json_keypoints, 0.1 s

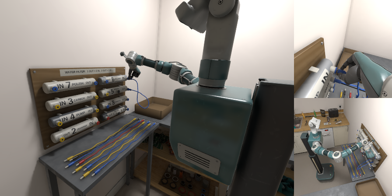R 735 -368 367, 48 -4 -87, 10 -99 9, 2, tips 14 35 124, 16 58 125, 6 45 62, -10 43 56, -22 42 51. Base. Camera -34 412 505, 58 -77 -27, -79 -61 5
{"arm": {"points": [677.3, -363.9, 472.3, 734.5, -357.5, 366.4, 736.5, -378.9, 368.5], "thumb": [14.0, 34.8, 124.2], "index": [15.8, 57.7, 125.3], "middle": [6.4, 45.0, 62.5], "ring": [-10.1, 43.4, 56.1], "little": [-21.6, 42.1, 51.3]}, "base": [0.0, 0.0, 0.000]}

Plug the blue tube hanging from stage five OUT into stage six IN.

{"arm": {"points": [683.0, -362.6, 471.7, 740.4, -357.0, 366.0, 742.4, -376.8, 367.9], "thumb": [19.0, 57.8, 115.2], "index": [19.8, 35.7, 116.3], "middle": [6.4, 45.0, 62.4], "ring": [-10.2, 43.6, 55.6], "little": [-21.9, 41.9, 51.8]}, "base": [0.1, 0.0, 0.000]}
